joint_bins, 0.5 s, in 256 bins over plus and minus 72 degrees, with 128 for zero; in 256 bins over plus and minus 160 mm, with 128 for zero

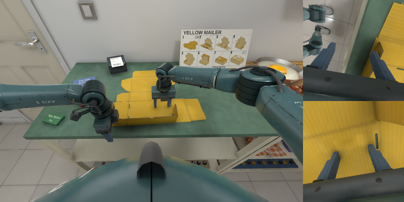R joints 79 12 -101 63 -94 74 -131, 537 -56 15, 0 0 -100, 8 -100 0, 60. L joints 80 47 -99 121 -104 80 -11, 361 164 63, 0 0 -100, 100 7 0, 73. Torso joints 456. Base. Head 0 48. Camera 104 0 523, 67 0 -74, 0 -100 0

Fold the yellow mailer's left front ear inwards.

128 128 128 128 128 128 128 139 128 107 132 102 133 130 123 185 128 128 128 128 128 128
